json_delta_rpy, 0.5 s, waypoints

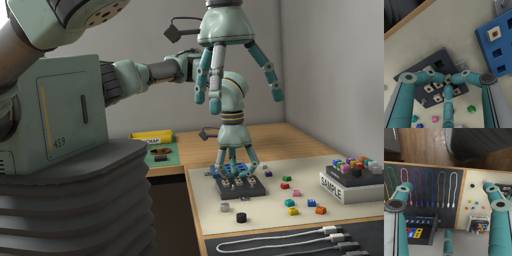R 453 -18 286, 0 0 -100, 0 100 0, 142, tips 0 -82 147, 71 41 147, -71 41 147. L 340 364 24, 0 0 -100, -43 90 0, 15, tips 0 15 133, 14 -7 133, -13 -7 133. Base. Camera 662 -715 374, -37 91 -18, 93 36 -9

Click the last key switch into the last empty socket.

{"right": {"position": {"x": 0.0, "y": 0.3, "z": 0.0}, "rotation": {"roll": 0.1, "pitch": -0.1, "yaw": 0.0}}, "left": {"position": {"x": -51.0, "y": 50.1, "z": 9.2}, "rotation": {"roll": 0.5, "pitch": 0.0, "yaw": -0.4}, "grip": 0.19, "thumb": {"thumb_x": 0.0, "thumb_y": 6.0, "thumb_z": 0.0}, "index": {"index_x": 5.0, "index_y": -3.0, "index_z": 0.0}, "middle": {"middle_x": -4.9, "middle_y": -4.4, "middle_z": 0.0}}, "base": {"forward": -0.1, "left": 0.2, "turn_left": 0.0}}
